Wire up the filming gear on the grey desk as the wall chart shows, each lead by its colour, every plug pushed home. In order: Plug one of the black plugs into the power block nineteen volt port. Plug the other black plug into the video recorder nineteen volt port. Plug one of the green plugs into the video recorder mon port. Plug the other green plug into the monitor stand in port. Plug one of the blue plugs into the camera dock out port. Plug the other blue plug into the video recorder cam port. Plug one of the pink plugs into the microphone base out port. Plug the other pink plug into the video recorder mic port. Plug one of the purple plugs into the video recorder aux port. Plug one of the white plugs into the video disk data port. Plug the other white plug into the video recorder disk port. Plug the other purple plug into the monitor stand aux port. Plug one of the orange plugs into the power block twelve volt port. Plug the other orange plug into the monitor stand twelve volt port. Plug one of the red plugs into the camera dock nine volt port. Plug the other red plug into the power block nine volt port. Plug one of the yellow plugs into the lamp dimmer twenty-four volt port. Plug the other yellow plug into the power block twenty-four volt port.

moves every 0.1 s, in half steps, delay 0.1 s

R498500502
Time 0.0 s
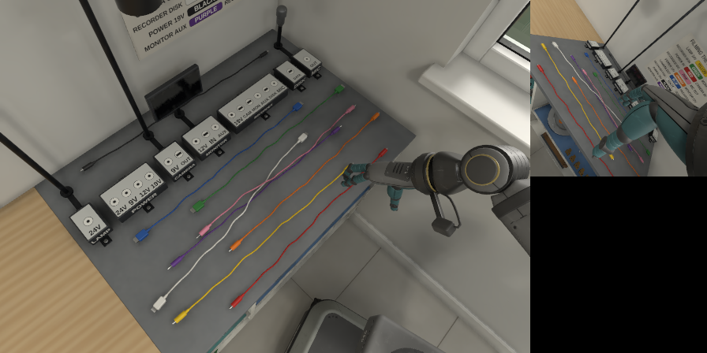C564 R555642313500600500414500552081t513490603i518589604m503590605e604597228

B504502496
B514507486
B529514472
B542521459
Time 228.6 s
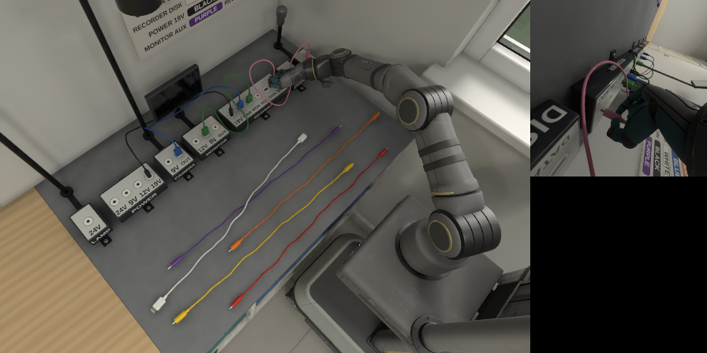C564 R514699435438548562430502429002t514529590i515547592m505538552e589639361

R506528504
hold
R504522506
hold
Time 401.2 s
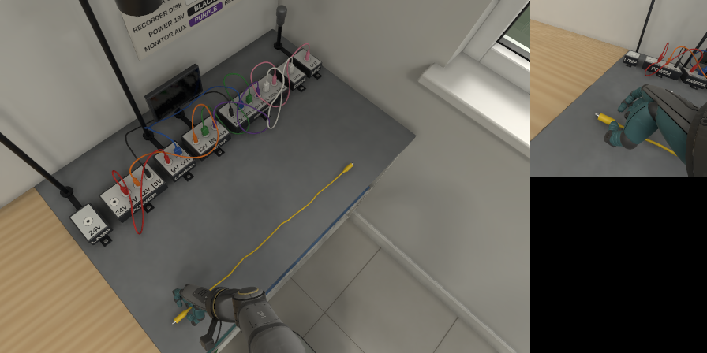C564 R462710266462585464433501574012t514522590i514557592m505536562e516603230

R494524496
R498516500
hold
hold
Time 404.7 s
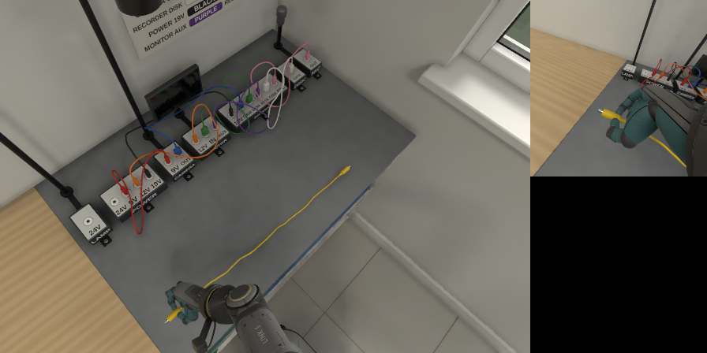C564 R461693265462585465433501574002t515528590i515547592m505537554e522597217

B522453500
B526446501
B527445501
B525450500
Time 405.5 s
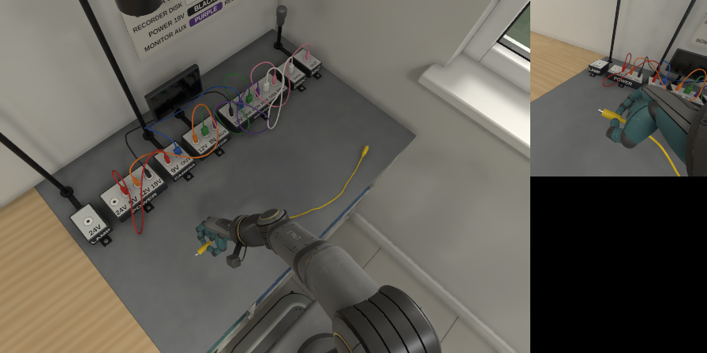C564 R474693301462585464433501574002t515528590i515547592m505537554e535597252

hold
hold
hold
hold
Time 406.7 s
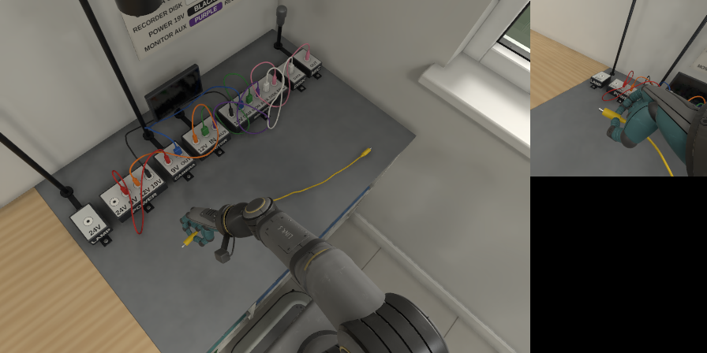C564 R465683303464589472425490565001t515529590i515547592m505537554e535596249

R437482507542466505500t501511494i502488492
R441488505544466505500
R447492506544468505500i502488492
R450494504544468505500t502513493i501487492
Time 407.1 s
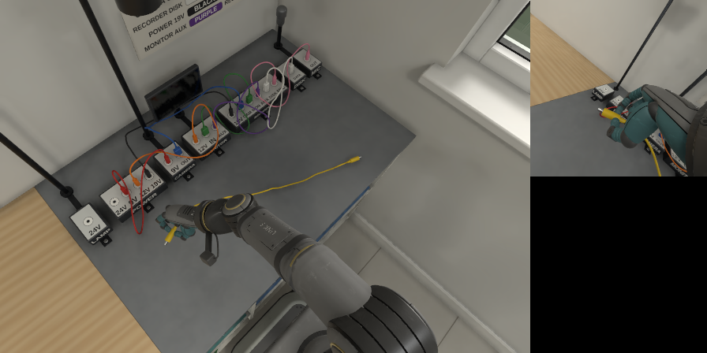C564 R455680305466593486415476547002t514528591i517547592m505538552e533597252

R454496504544468505500
R456498505546468506500
R458498505546470506500
R458500505546470506500t502514492i503486491
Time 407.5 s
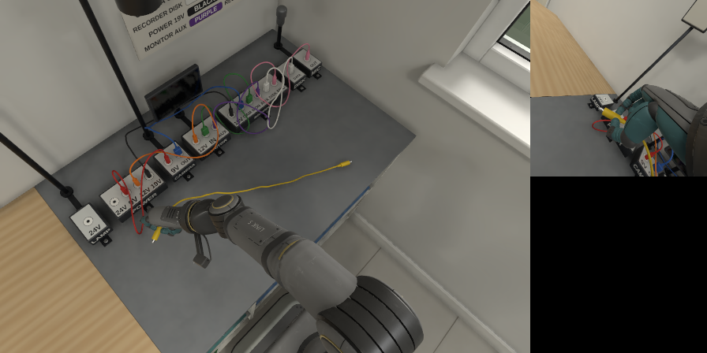C564 R448679306465594502409466525002t514528591i515547592m505538552e531598254

R460500503546470504500
R460500503546470504500
R460500503548472504500
R459500505548472504500
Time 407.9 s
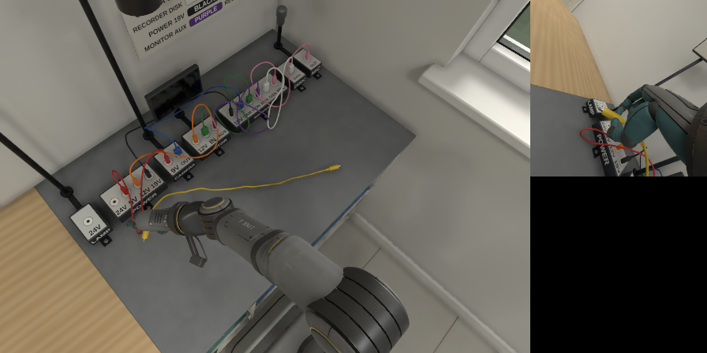C564 R442679307462591518408461502002t515528591i516547592m505538552e528599257

R459500505548472504500
R458500505548472504500
R458500505548472504500
R456502505548472502500
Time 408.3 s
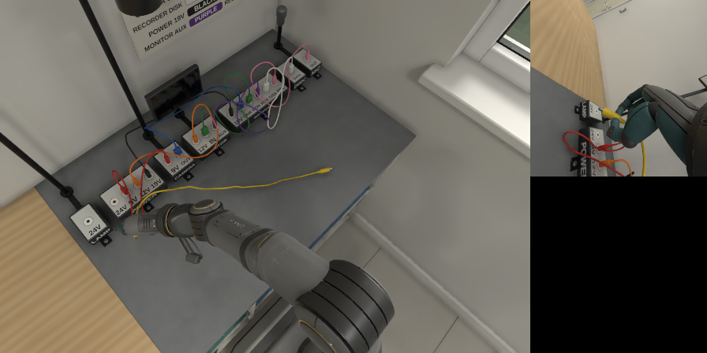C564 R435679308457584534410462479002t515528591i516547592m505538552e525601259

R452500504548474502500
R449502506548474500500
R445502508548474500500
R439502509548474500500
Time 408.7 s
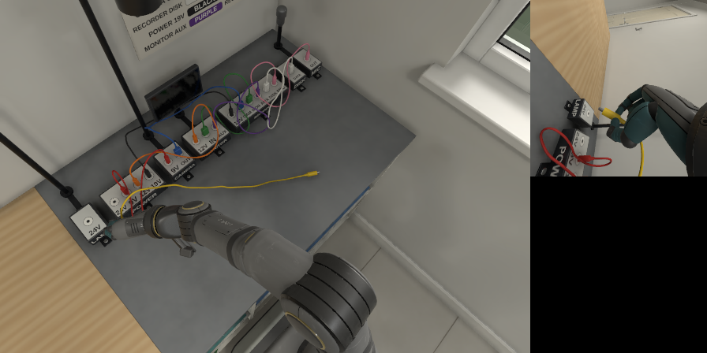C564 R428679309451573547415470457002t515528591i516547592m505538552e521603262

R431506513548474500500t502515492i503485490
R421512516548476498500
R410524521544478497500t502517490i503483488
R404540526538480497500t503519488i504482486
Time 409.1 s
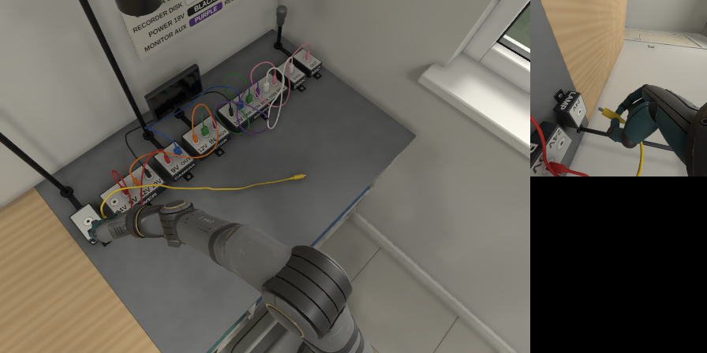C564 R418679311444560557422484440002t515528591i516547592m505538552e515607265

R413554531526486498500t503521486i505480484
R429564531t503523484i505478481
R454560528i505478482
R472548520
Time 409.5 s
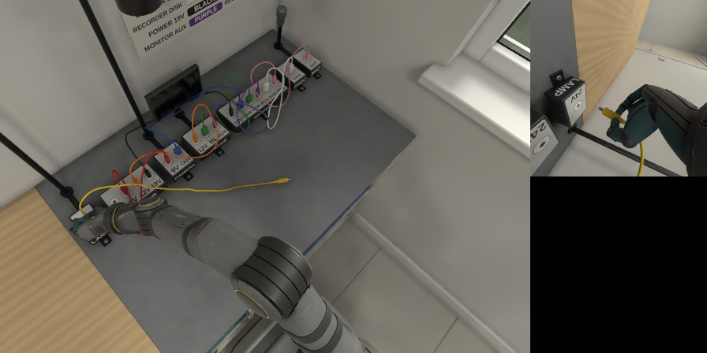C564 R404686316440552561427496432002t515529590i515547592m505538552e505617271

R487530513
R495516508t503519488i505481485
Rt502515491i504484488m500500499
Rt501511494i502488492
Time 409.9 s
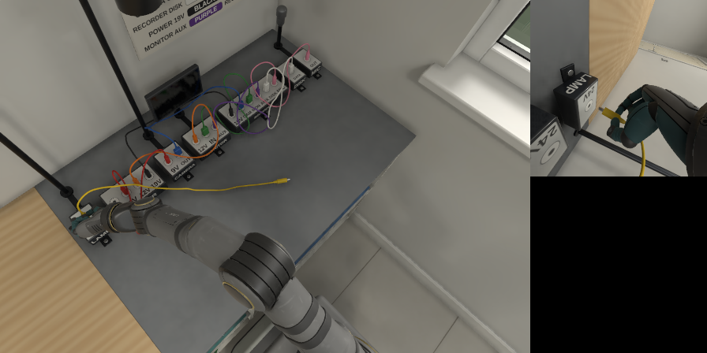C564 R400692318440551561427496432001t515529591i515547593m505538552e502623274

hold
Rm500500501
hold
hold
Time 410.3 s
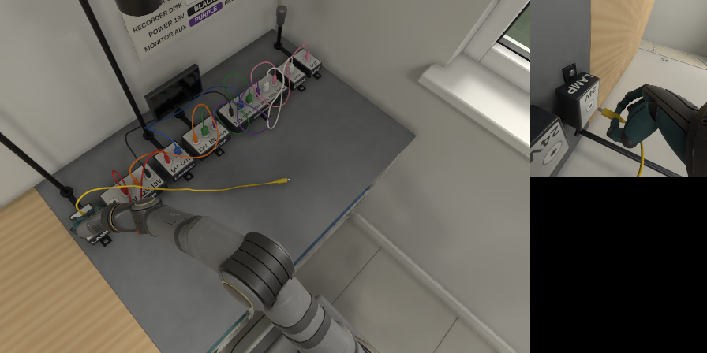C564 R400692318440551561427496432002t514528591i517547592m505538551e502623274

hold
R492504501506500506500
R484512503511500515500
R478518502515502519500
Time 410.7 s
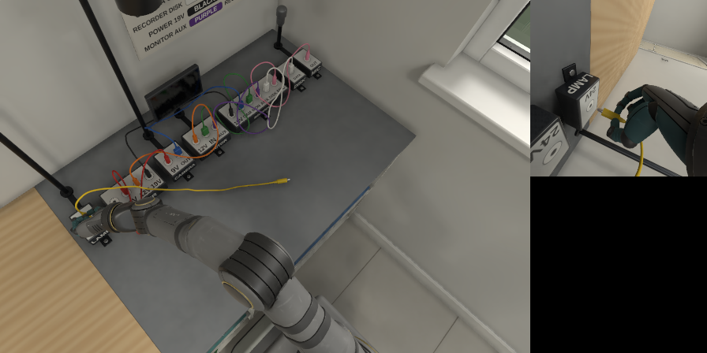C564 R400692318440551562427496432002t514528591i518547592m505538552e501623274

R476520504514502521500
R480520502513502517500
R486518503
R494514502
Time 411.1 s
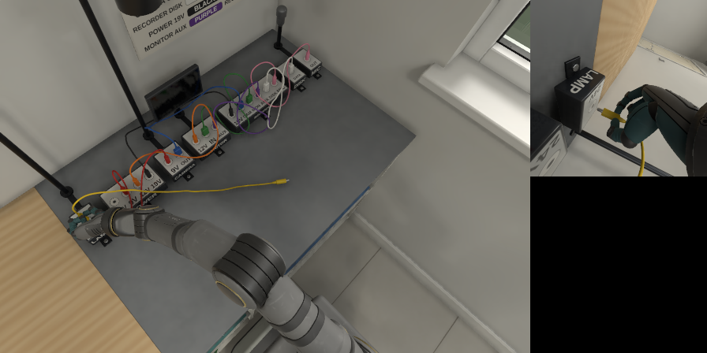C564 R397695319436540565427494432002t514528591i518547592m505538552e498628275

R500510502
R508506499
R512504499t503512494
R510504499
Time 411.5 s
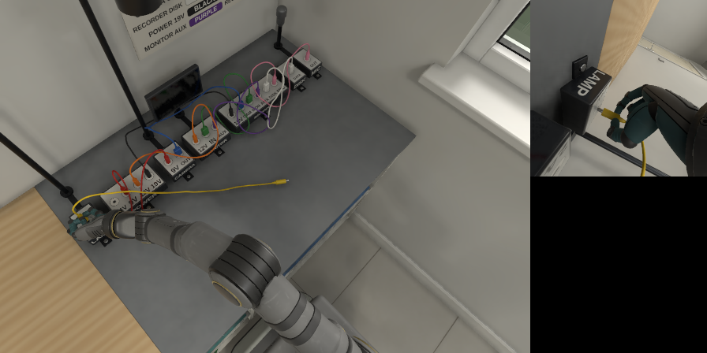C564 R396697319435537566427494432002t514528591i518547592m505538552e497630275

R502506502t503514492i501486490
R498510504t503516490i501484488
R496512504t503519489i502482487
Rt504521487i504481485
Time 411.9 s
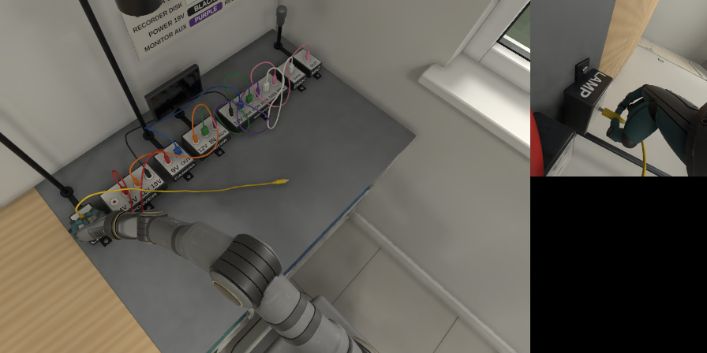C564 R397697319435537566427493432002t514528591i516547592m505538552e497630275

Rt505522486i505479483
Rt505523485i505479482
hold
hold
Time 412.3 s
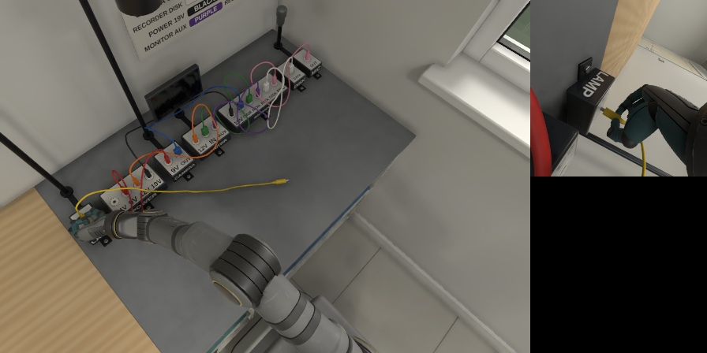C564 R396698319435537566427494432002t514528590i515547592m505538552e497630275

R498512500
R498520500498500498500
R498524500
R498526498
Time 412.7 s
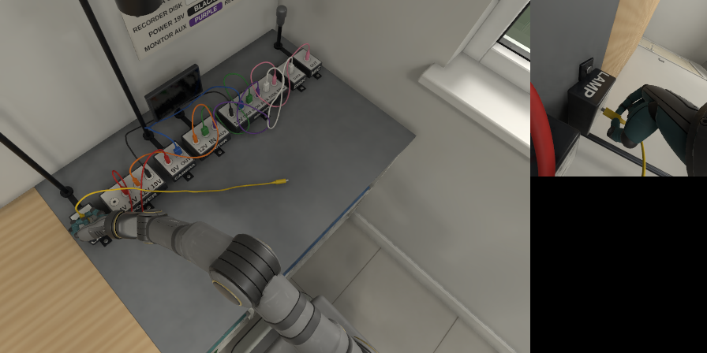C564 R396698320435537566427494432001t514529590i515547592m505538552e497631275

hold
hold
hold
hold
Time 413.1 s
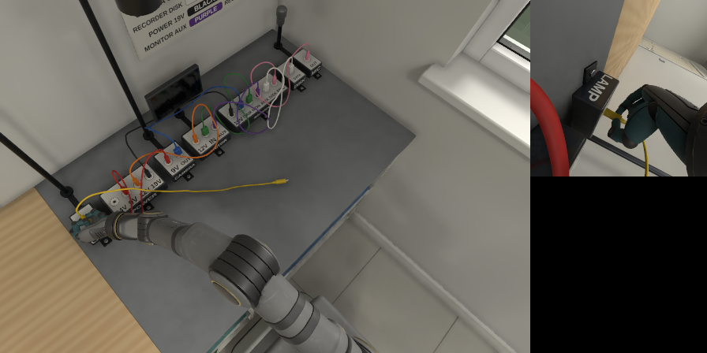C564 R396700319435538566427494432001t513529590i515547592m505538552e497632276

hold
R500506502t504513493i503488492
R500498502t501500500i500499500
R500494502t500499500i500501500
R500488502t500498500i500502500
R500482504t500498500i500502500
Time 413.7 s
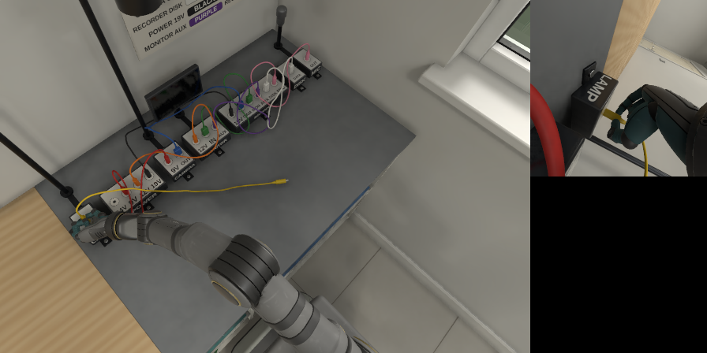C564 R396700319435538566427494432004t513527591i515548592m505538552e497631275

R500474502t500497500i500503500
R500478502
Rt500499500
Rt501502500i500502500m500499504
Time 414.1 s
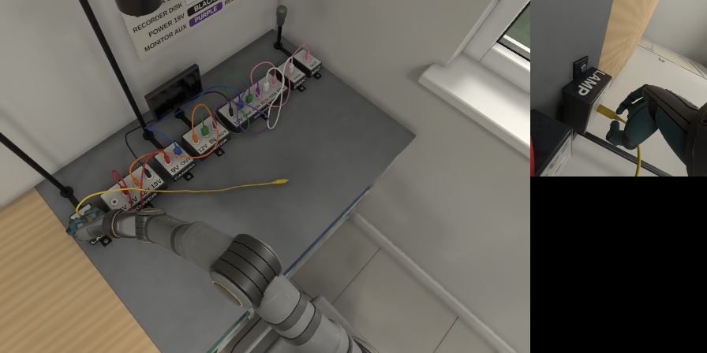C564 R396697319435538566427494432008t513524590i515551592m505538552e498630275

Rm500498506
Rm500499505
R502498500t501501500i500500499m500500505
Rm500500505
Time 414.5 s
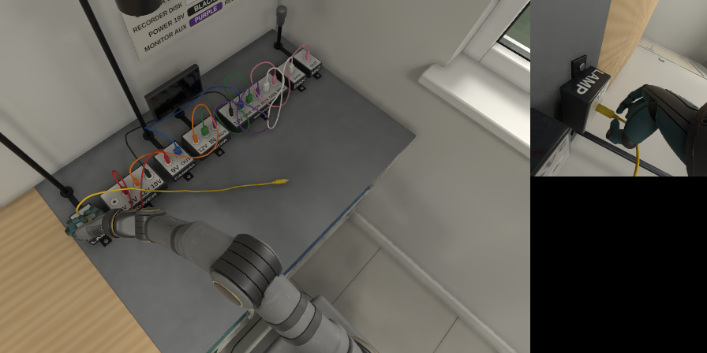C564 R396696319435538566427494432006t514526590i515553592m505537558e498629275

hold
hold
R511490491t500497500i499503500
R524478478t500496500i499505500
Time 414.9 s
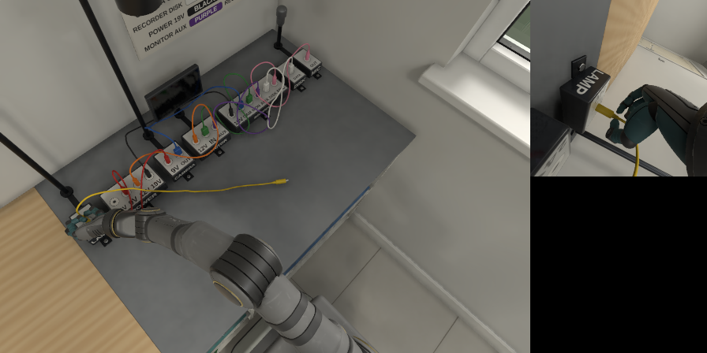C564 R396696319435538566427494432005t514526591i515552591m505537562e498629275

R541460461t500496500i499504500
R554442448498500500500
R563422439498502500500
R571406437494504500500
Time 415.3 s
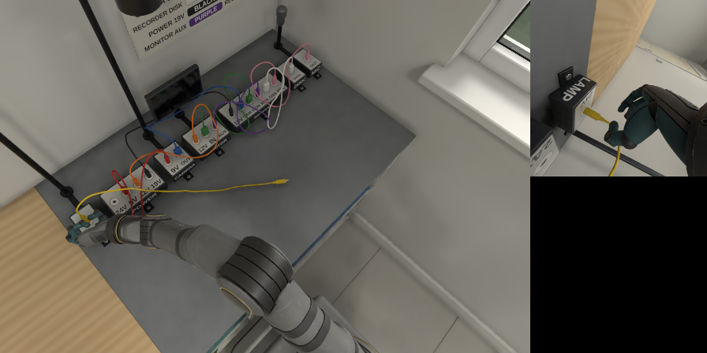C564 R402690314435538566427494432012t514523590i514557591m505537562e501622272

R590406453486510497500
R608416476476518494500
R622444506471526492500
R626468528465532491500
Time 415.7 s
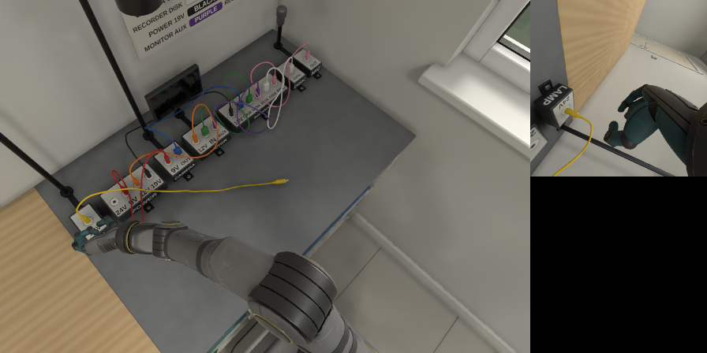C564 R415677307439544566423490437012t514522590i514557591m505537562e512608263

R619490541463536491500
R609500547463538489500
R597506548463540489500
R585508545465540489500
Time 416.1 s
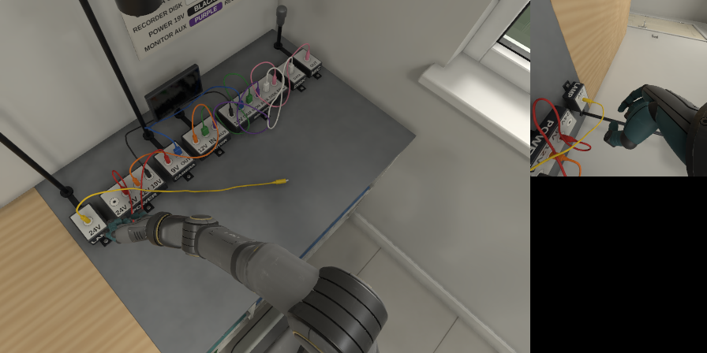C564 R433675312453558566413483454012t514522590i514557591m505537562e523600257

R577508542467542489500
R571506538469544490500
R569506538469544488500
R565506535471546488500
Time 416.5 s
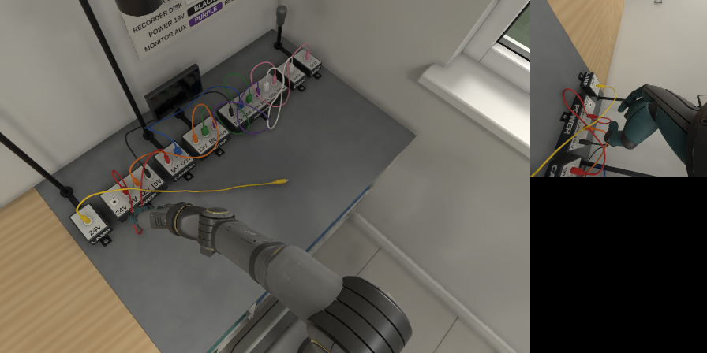C564 R446677318471572563404482477012t514522590i514557591m505537562e528598254

R563506535473546490500
R560506533475548490500
R560506533477548490500
R558506533477548490500
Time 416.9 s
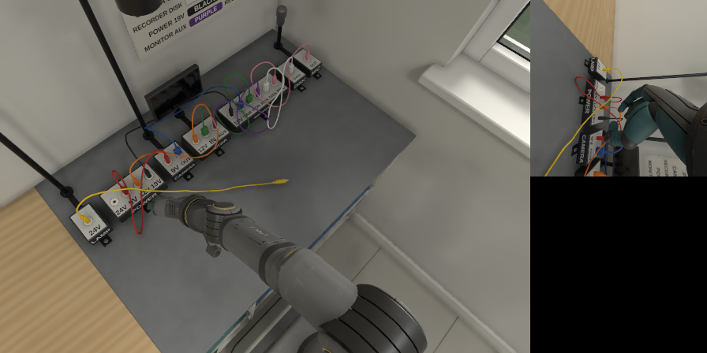C564 R456678322489582557401485503012t514522590i514557591m505537562e531597252

R552506528481542492500e525500514
R544504526484538495500e530502522
R538502523488532495500e532502525
R538500523488534495500
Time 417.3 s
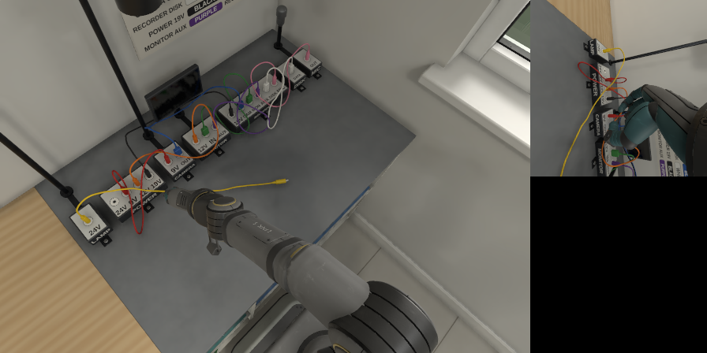C564 R464680326504587549404491525012t514522590i514557591m505537562e534597253

R544502526488538495500
R550504528486544497500
R558508533486548497500
R563508535486552499500
